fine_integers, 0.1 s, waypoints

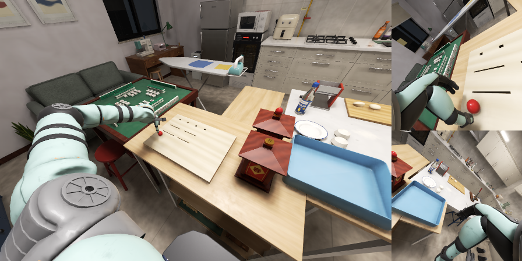R 379 -321 428, -1 0 -100, 92 -40 -1, 81, tips 13 -10 103, 18 89 104, 3 90 105. L 484 593 85, 0 1 -100, -73 -69 0, 56, tips 13 -5 104, 17 -74 105, 3 -73 105. Base. Head 33 38. Camera 122 47 609, 59 43 -69, 54 -84 -6
37852,-32124,42759,-26265,-17176,85,8060,1261,-1034,10330,1783,8897,10428,339,8962,10528,48374,59262,8496,-28805,12383,29,5583,1271,-519,10433,1747,-7375,10483,288,-7349,10487,0,0,0,5727,6630

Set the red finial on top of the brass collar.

37847,-32196,42743,-26238,-17265,52,8060,1258,-1031,10331,1785,8896,10429,337,8960,10529,48412,59205,8102,-28815,12384,23,5420,1270,-818,10431,1745,-7028,10481,340,-7102,10485,-1,24,2,5707,6612
